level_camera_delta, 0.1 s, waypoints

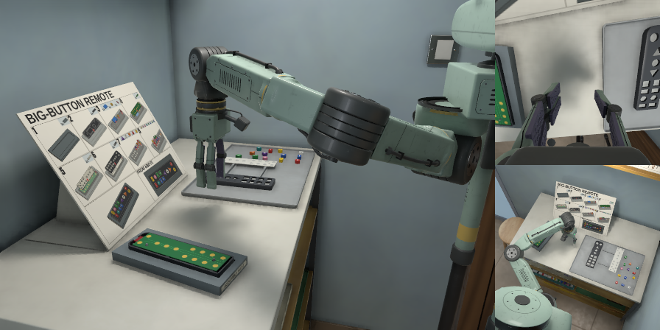R -76 324 829, 1 100 -1, 38 1 93, 59. Camera 419, 0 34 94, 100 0 0

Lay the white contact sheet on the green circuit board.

R518499554501498500500
